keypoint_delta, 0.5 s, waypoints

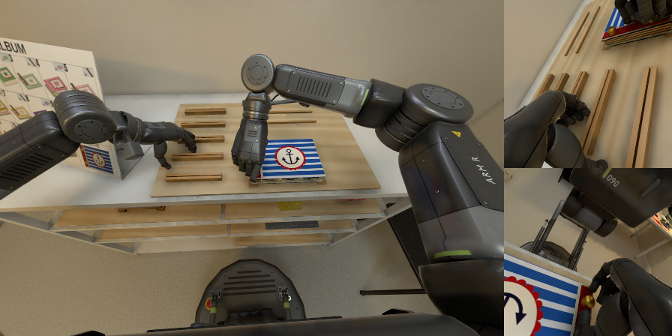R 13 377 256, 0 100 0, -19 0 -98, 16, tips 17 25 107, 17 68 107, 6 44 74, -10 40 66, -21 39 60. L -207 388 309, 0 100 1, -67 1 -74, 69, tips 15 -5 124, 21 -89 125, 5 -89 125, -13 -89 122, -27 -92 108. Base. Head -3 47. Camera 1271, 1 82 57, 100 -1 0

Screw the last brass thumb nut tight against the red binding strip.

R500501501498500490502500511t500506500i500491501m500500499r500500500l500500499 L499505500503500502497501495t500499500i500501500m500500500r500501500l500500500 B500500500
